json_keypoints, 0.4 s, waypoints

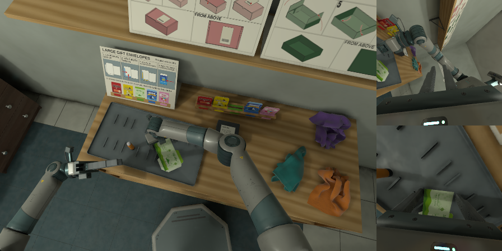R 617 98 17, 0 0 -100, 31 -95 0, 108. L 473 258 306, -1 -98 18, -17 18 97, 24. Base. Camera 283 6 1131, 35 -5 -93, -12 -99 1
{"right": {"points": [617.2, 97.6, 136.7, 596.9, 158.2, 16.7, 636.7, 36.8, 16.7]}, "left": {"points": [473.3, 376.2, 283.3, 468.8, 262.3, 326.8, 476.3, 254.3, 284.2]}, "base": [0.0, 0.0, 0.000]}

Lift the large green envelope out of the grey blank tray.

{"right": {"points": [617.1, 97.6, 133.1, 596.8, 158.3, 13.1, 636.6, 36.8, 13.0]}, "left": {"points": [473.2, 376.2, 283.5, 468.8, 262.2, 326.9, 476.3, 254.2, 284.3]}}
